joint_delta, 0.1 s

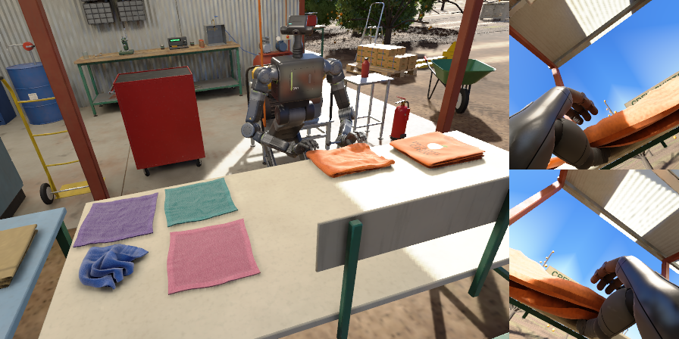R joints 11 22 -43 90 -118 -50 134, 520 -112 819, 98 10 -17, 17 2 98, 56, tips 15 11 125, 21 84 126, 4 79 125, -13 79 122, -28 88 110. L joints 8 21 -37 90 -124 -46 138, 520 131 817, 98 -10 -18, -18 2 -98, 51, tips 15 -15 124, 21 -82 126, 4 -79 125, -12 -79 122, -28 -76 109. Torso joints 250. Base. Camera 1802 -750 1516, -85 21 -48, 27 96 -6

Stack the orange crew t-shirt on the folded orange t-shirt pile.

R500501498496498496503493t500504500i500496500m500495500r500495500l500503499 L501500497494498496504492t500496500i500505500m500505500r500505500l500506500
